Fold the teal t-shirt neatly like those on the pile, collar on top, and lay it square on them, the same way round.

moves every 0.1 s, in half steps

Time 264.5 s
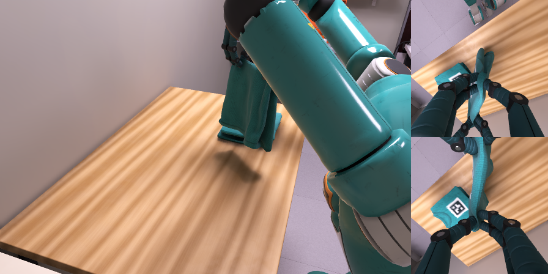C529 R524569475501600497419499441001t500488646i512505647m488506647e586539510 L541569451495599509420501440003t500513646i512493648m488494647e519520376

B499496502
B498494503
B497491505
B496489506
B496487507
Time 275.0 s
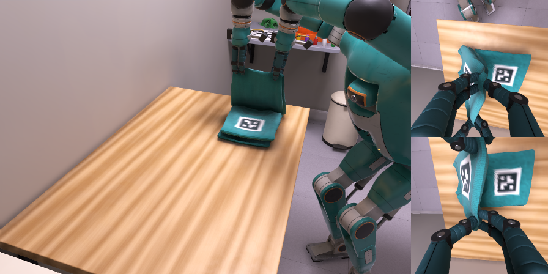C529 R532595526506599509469510405000t500488645i512505647m488505646e556545592 L560594517494599515471512405002t500513646i512493648m488494647e587533437

R487514464504500499500e489502453 L487514464506500499500
R487516464506500499500 L487516464504500499500
R487518464506498499500 L487518464504500499500
R486522466506498499500 L488522466506500499500
R487522470506500499500 L488522468506498499500
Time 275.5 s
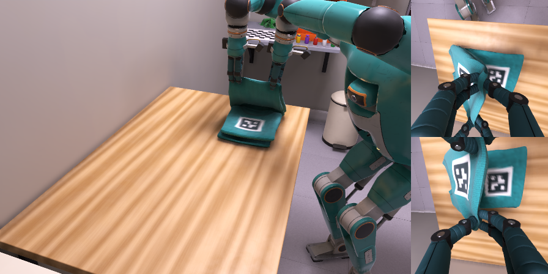C529 R529600517507599514470516406000t500488645i512505647m488505646e553547579 L557599507495598520471518406002t500513646i512493648m488494647e589538427

R489520470505500497500 L491520469505500497500
R489520472504500499500 L491520471505500497500
R490522474504500499500 L489522472506500499500
R490524474504500499500 L490524474504500499500
R492524475506500499500 L492522475504500499500
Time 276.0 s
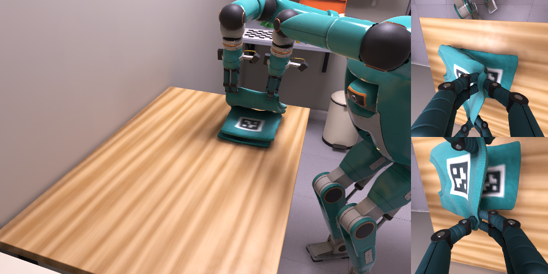C529 R526605509509598519470521407000t500488645i512505647m488505646e552551567 L554605500497597525471523407002t500513646i512493648m488494647e591544419

R493522477 L492522475504500499500
R493520479504500499500 L493522479504498499500
R494518483 L494520483504498499500
R495518487502500500500 L495516487504500499500
R496512491502500500500 L498512490
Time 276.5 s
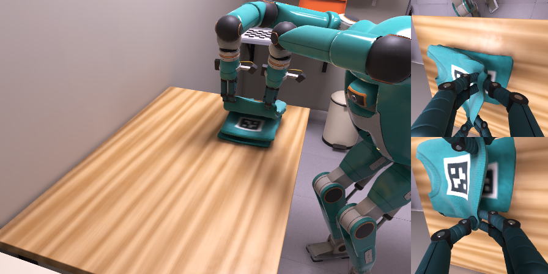C529 R525611504510597522470524408000t500488645i512505647m488504646e552554559 L553610495498596528472527408002t500513646i512493648m488494647e592548414

R497508495 L499506494
hold
hold
L500500500
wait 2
R500500498 L500502498
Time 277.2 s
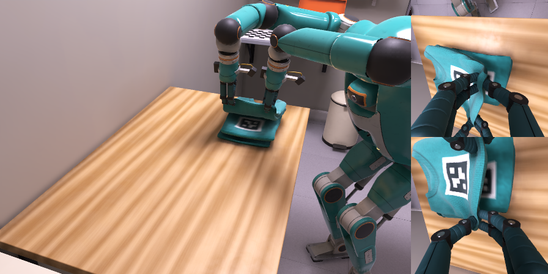C529 R524612503510597523470525408000t500488645i512505647m488504646e552555558 L552611494498596528472527408002t500513646i512493648m488494647e592549414

R497502495500498500500 L500502498502498500500
R496504491502496500500 L497504495502496500500
R495506489502494500500 L496506493502494500500
R495508487502494500500 L496508491502494500500
R493510487502494500500 L496510491502494500500
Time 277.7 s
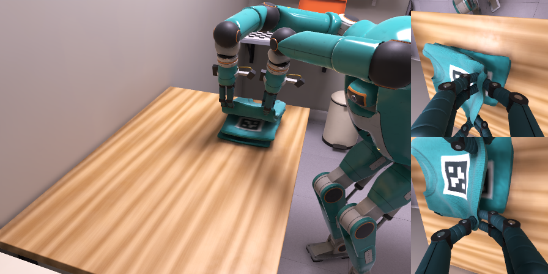C529 R523614500510596524474526407000t500488645i512505647m488504646e553556554 L551613492497595530476528407002t500513646i512493648m488494647e593550412

R493510487504494499500 L496510491502496500500
R495510487 L496510491502496500500
R494510485502496500500 L496510491504496499500
R495510487502496500500 L498512490504496499500
R497512486504498499500 L497512488
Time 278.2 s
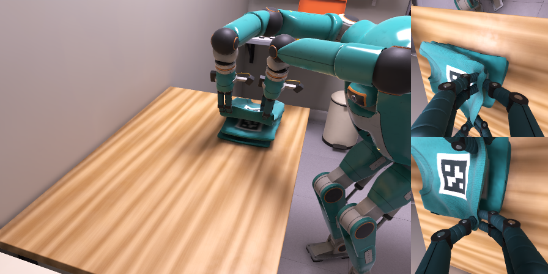C529 R522616497510596527478529407000t500488645i512505647m488504646e555559547 L550616490497595532479531407002t500513646i512493648m488494647e594552410

R497514486504498499500 L497512488502498500500
R495514487504498501500 L497512488503498497500
R497512488504498501500 L499514488503498497500
R499512488504498499500 L500514490504498499500
R498512490 L500512490504498501500
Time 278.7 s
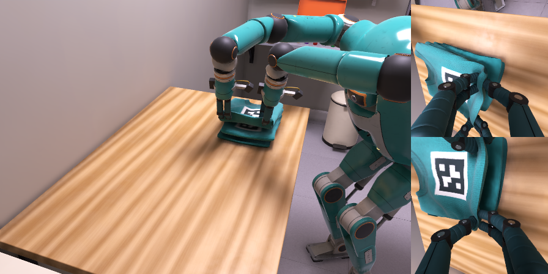C529 R521620494510595531479532408000t500488645i512505647m488504646e558562538 L550619487497594535481534408002t500513646i512493648m488494647e596554407

R498510492502498500500 L500510492e505500495
R499508494 L499506496
L500502498
hold
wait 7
R500500498 L500500498
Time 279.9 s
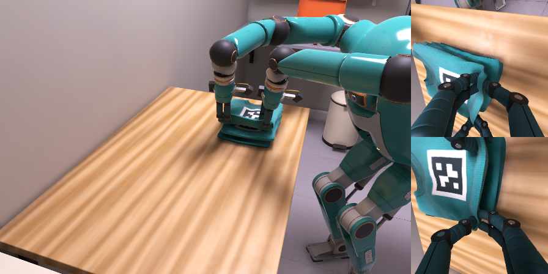C529 R521621493510594532480533408000t500488645i512505647m488504646e559563536 L550621486497593536481535408002t500513646i512493648m488494647e596555406

R501502496500502500500 L501502496
R501504494 L500504492500502500500
R501504494498502500500 L502504491
R501504494498502500500 L502502491498502500500
R501502494 L500502492
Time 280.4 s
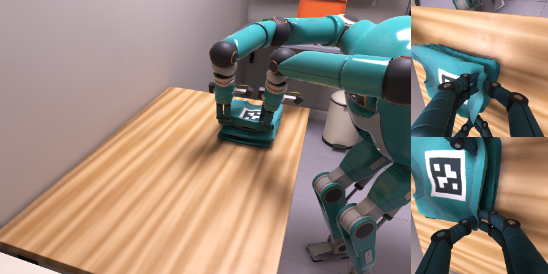C529 R521622491510595531478532408000t500488645i512505647m488504646e560564534 L550621484497593535480534408002t500513646i512493648m488494647e597555405

R501502494498502500500 L500504492
R501502496 L501504494500502498500
hold
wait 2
Rm500489495 Lm500515493
Rt500509495i500495496m500497497 Lt500489494i500507495m500506496
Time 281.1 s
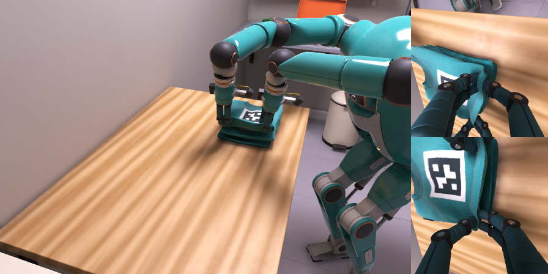C529 R522622490510595530477531408000t500488645i512505647m488504646e560564534 L550622483498594535479534408002t500513646i512493648m488494647e597555405

Rt500493499i500512499m500514500 Lt500506498i500490498m500489499
Rt500482500i500524500m500523501 Lt500517500i500480499m500479500
Rt500479501i500525500m500525501 Lt500520501i500477500m500477500
Rt500485501i500517500m500516501
Rt500494500i500507500 Lt500506500i500492500m500492500
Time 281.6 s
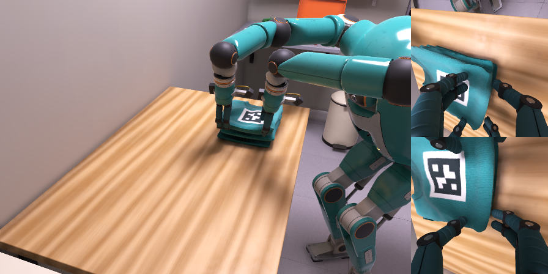C529 R521622490510595530477531408044t500468646i512530647m488529647e560564534 L550622483498594535479534408044t500532646i512470647m488470647e597555405

Rt500499500m500502500 Lt500501500m500498500
L500500498
R500500498 L500500498499500502500
R499500496498500500500 L499500496496500501500
R499498494494500501500i500499500 L499498494494500501500
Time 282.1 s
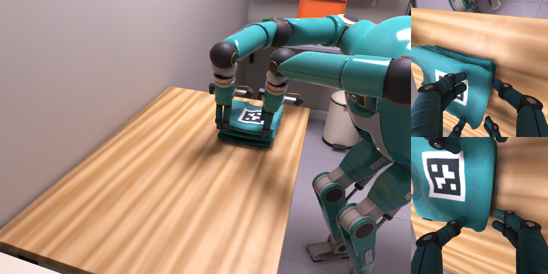C529 R521622490510595529477530407045t500468646i512531647m488530647e560564534 L550622482498594533479532408045t500532646i512469647m488469647e597555405

R498498492494500501500 L497498495494500501500
R496498493494500501500 L497498495494500501500
R496498493494500501500 L499498494494500501500
R497496495492500502500 L498496492494500501500
R499496494492500502500 L499496494494500501500
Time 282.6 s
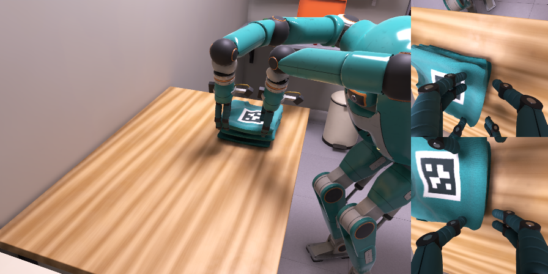C529 R520622488508597523477524406045t500468646i512530647m488530647e559563536 L549621480496596528478527406045t500532646i512469647m488469647e597553406

R499494494494500501500 L497494495494500501500
R499494494494500501500 L499494494494500501500
R497492495494500501500e498488509 L498492492492500502500
R497492495494500501500 L499492494492500502500
R498490492494500501500 L497490495494500501500
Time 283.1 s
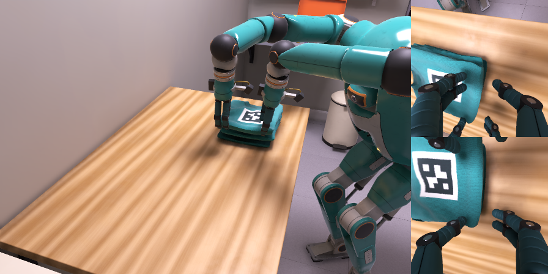C529 R520620486507598518477519405045t500468646i512530647m488530647e558561538 L549619479495597522478520405045t500532646i512469647m488469647e597551407

R498488492492500502500 L497488495494500501500
R499490496494500501500 L499490496494500501500
R500492498496500501500 L500492498
R500496498 L500496498498500500500
R500498498
